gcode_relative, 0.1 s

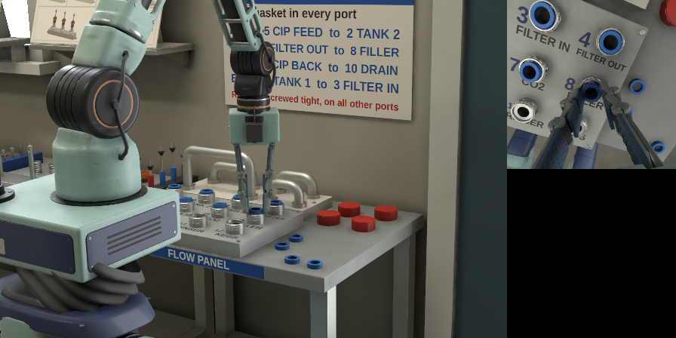R 438 -19 73, -1 0 -100, 58 -82 0, 27. Base. Camera -889 -911 527, 81 54 -24, 55 -83 -2

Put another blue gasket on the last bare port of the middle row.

G91 G1 X0.0 Y0.0 Z0.0 A0.0 B0.0 C0.0 S37.0
